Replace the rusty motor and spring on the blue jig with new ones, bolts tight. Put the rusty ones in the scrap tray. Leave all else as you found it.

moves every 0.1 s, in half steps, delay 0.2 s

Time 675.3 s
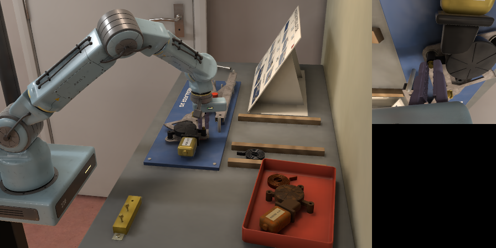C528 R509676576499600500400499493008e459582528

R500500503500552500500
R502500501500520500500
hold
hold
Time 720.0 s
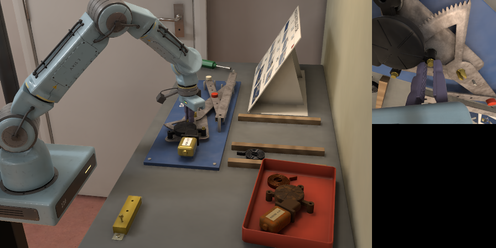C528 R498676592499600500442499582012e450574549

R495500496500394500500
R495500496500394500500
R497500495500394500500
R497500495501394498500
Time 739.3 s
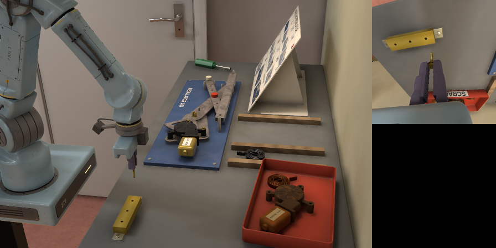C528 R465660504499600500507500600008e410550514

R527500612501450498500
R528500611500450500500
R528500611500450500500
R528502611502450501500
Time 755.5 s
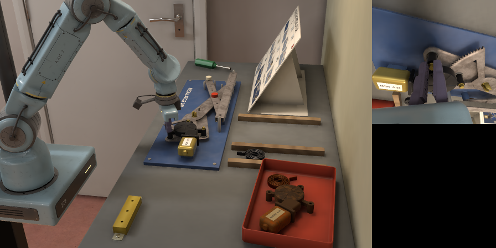C528 R482675575500600500487500599008e439563541

R504502501500604500500
R503502500500588500500
R503502500500554500500
R500502500500520500510
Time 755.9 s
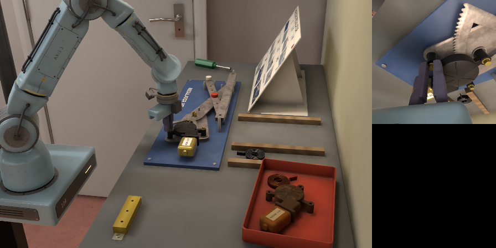C528 R483675575499600500564500577008e436563549

R498502499500504500503
R498502499500496500500
R497500500500462500500
R497500500500422500500
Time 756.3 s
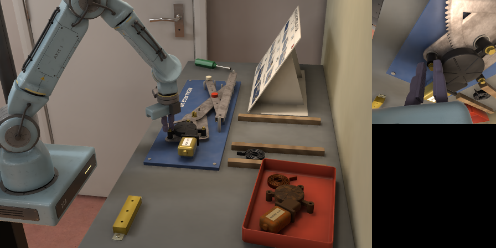C528 R483676575500600500575500566012e435563551

R496500499500400500500
R494500498500394500500
R494500498500394500500
R495500496500394500500
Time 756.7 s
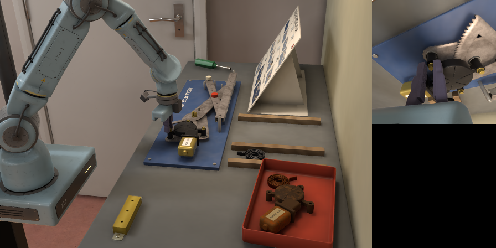C528 R482676575499600500526500596012e437563547

R497500495500394500500
R497500495500396500500
R499500494500396500500e516508460
R501500493500396500500
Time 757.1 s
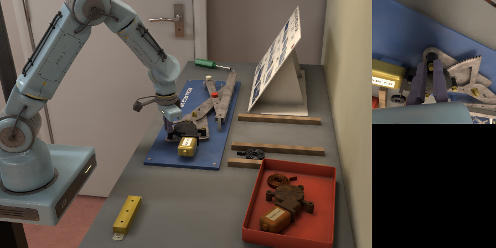C528 R481676574499600500449500586012e439564540

R503500492500422500500
R502500497501456498488
R501500498500482500500
hold
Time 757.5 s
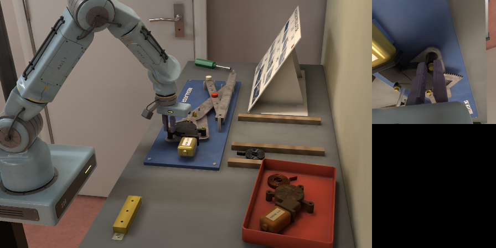C528 R482675573500600500406500535009e443565531

hold
R500500500500504500500
R499500502500540500500
R499500504500584500500
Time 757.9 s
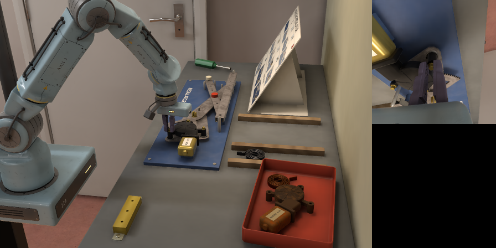C528 R482675573499600500405499533009e443566531

R499502504500608500500
R501502506500616500500
R502502504500618500500
R503500505500620500500
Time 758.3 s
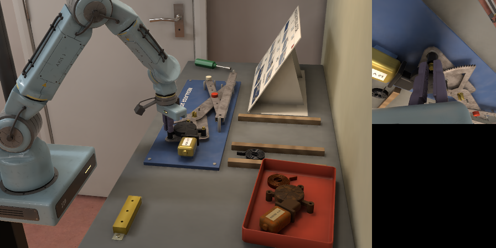C528 R481675574499600500443500582009e441564537

R505500504500618500500
R503502502500618500500
R504500501500606500500
R503500500500588500500
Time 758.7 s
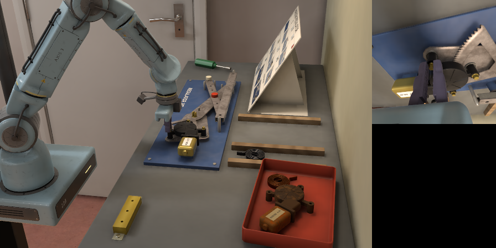C528 R482676575500600500529500596009e437563545

R501500498500558500500
R500500500500522500500
hold
hold
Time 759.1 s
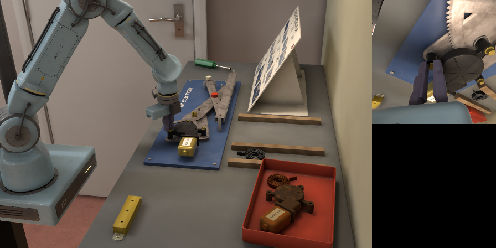C528 R483676575500600500575500566009e435563551

R498500499500500500510
R498500499500500500503
R497500500500486500500
R497500500500446500500
R494500501500410500500e516502467
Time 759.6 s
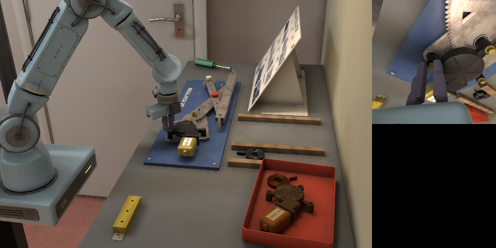C528 R483676575500600500575500566015e435563551

R496500499500396500500
R494500498500394500500
R494500498500394500500
R497500495500396500500
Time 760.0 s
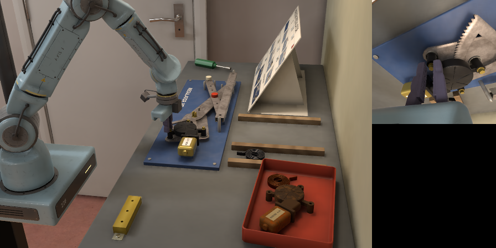C528 R482676575500600500528500596012e437563546

R498500493500396500500
R497500495500394500500
R499500494500394500500
R502500494500404500500
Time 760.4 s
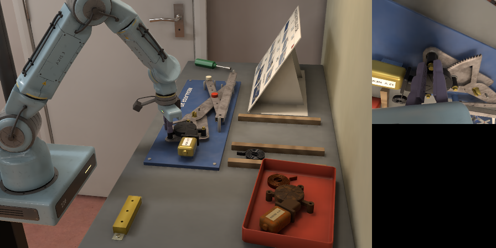C528 R481675574499600500442499582012e441564537

R502500494500438500500
R502502497500468500488
hold
hold
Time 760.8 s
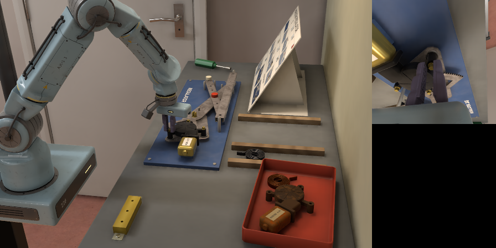C528 R481675573499600500406499535012e443565532

hold
hold
hold
R500500500501514498500
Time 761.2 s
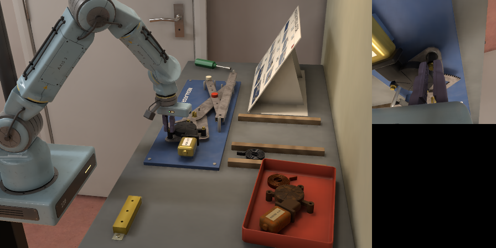C528 R482676573499600500405499532009e443566532

R500500503501556498500
R499500504500596500500
R501500506500614500500
R501500506500618500500
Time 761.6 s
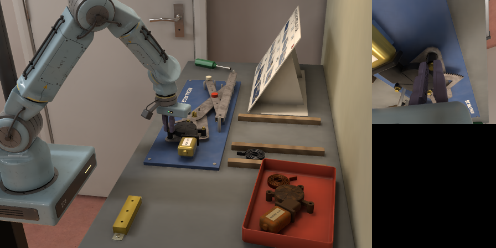C528 R481676573499600500413499549009e442565534

R502500504500618500500e488496531
R503500502500616500500
R503500502500616500500
R504500501500614500500
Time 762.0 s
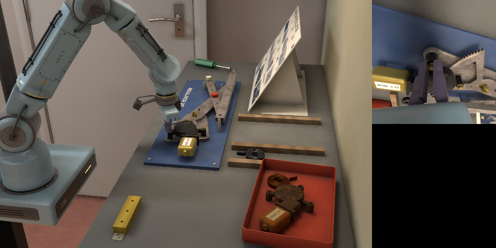C528 R482676575499600500483500599009e439563542

R504500501500600500500
R503500500500578500500
R500500500500544500500
R498500499500514500510
